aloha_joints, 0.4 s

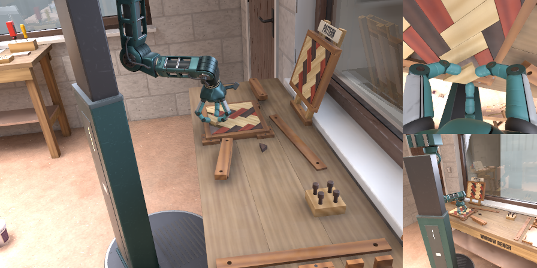R joints 51 -14 104 40 -97 82, 260 -113 854, 0 0 -100, -65 -76 0, 33, tips 0 -27 137, 18 10 136, -24 14 137. Torso joints 824. Base. Camera -354 -1180 1479, 40 78 -48, 86 -50 -10
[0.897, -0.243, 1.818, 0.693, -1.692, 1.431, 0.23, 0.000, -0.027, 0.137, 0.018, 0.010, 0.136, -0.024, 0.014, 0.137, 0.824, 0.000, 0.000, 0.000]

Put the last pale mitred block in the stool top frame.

[0.854, -0.262, 1.814, 0.652, -1.611, 1.440, 0.12, 0.000, -0.024, 0.135, 0.017, 0.010, 0.135, -0.019, 0.011, 0.134, 0.824, 0.000, 0.000, 0.000]
